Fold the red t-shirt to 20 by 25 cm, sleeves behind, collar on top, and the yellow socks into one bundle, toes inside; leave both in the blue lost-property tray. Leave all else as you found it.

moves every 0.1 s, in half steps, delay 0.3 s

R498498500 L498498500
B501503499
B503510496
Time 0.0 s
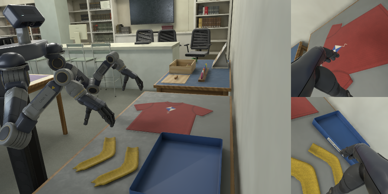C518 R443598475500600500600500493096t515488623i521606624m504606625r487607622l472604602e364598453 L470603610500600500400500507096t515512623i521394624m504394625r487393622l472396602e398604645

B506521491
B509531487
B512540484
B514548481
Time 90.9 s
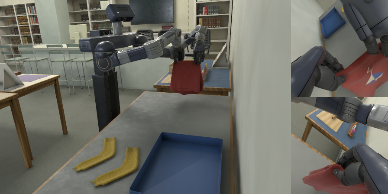C518 R548572664500600500530500595001t517542623i520559627m503555626r487549622l472550609e505536571 L582572653500600500530500595002t514466624i521450626m503449626r487453621l472451609e550563722

hold
hold
hold
hold
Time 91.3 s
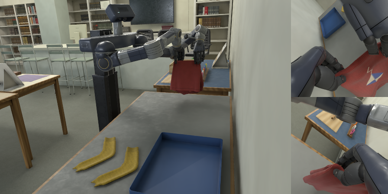C518 R548572664500600500530500595001t517542623i520559627m503555626r487549622l472550609e505536573 L582572653500600500530500595002t514466624i521450626m503449626r487453621l472451609e551563724

hold
hold
hold
hold
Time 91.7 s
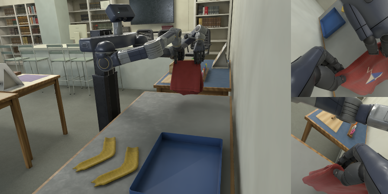C518 R549572665500600500530500595001t517542623i520559627m503555626r487549622l472550609e505536573 L582572653500600500530500595002t514466624i521450626m503449626r487453621l472451609e551563724

hold
hold
hold
hold
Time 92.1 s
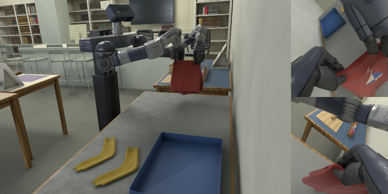C518 R548572664500600500530500595001t517542623i520559627m503555626r487549622l472550609e505536573 L582572653500600500530500595002t514466624i521450626m503449626r487453621l472451609e551563724

hold
hold
hold
hold
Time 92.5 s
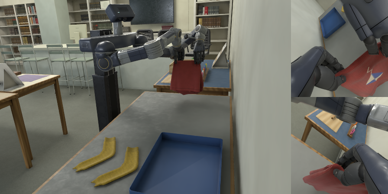C518 R548572664500600500530500595001t517542623i520559627m503555626r487549622l472550609e505536573 L582572653500600500530500595002t514466624i521450626m503449626r487453621l472451609e551563724

hold
hold
hold
hold
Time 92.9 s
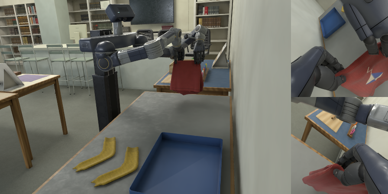C518 R548572664500600500530500595001t517542623i520559627m503555626r487549622l472550609e505536573 L582572653500600500530500595002t514466624i521450626m503449626r487453621l472451609e551563724

hold
hold
hold
hold
